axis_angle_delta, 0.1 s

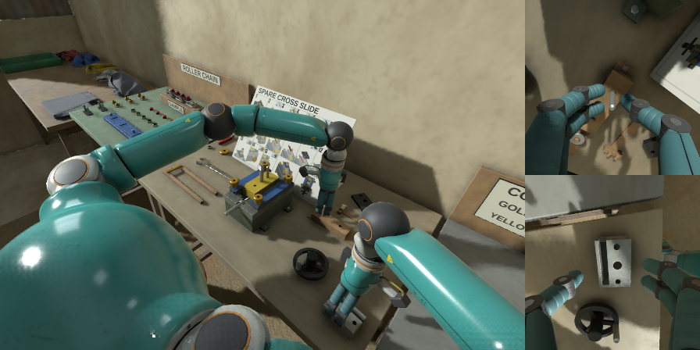R 361 -283 912, 0 0 -100, -99 11 0, 70, tips 0 -45 145, 12 43 147, -12 43 147. L 571 -80 906, 0 0 -100, 87 49 0, 18, tips 0 18 145, 12 -17 147, -12 -17 147. Base. Camera 27 -335 1453, 58 54 -61, 69 -72 2

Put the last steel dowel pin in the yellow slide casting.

right position: 0.0 0.0 0.0; gripper: 7.1; thumb: 0.0 0.0 0.0; index: 0.0 0.0 0.0; middle: 0.0 0.0 0.0
left position: 0.0 0.0 0.1; rotation: -0.91 -0.36 -0.20 0.1; gripper: 1.2; thumb: 0.0 -0.4 0.0; index: 0.0 0.5 0.0; middle: 0.0 0.4 0.0
base: 0.0 0.0 0.0
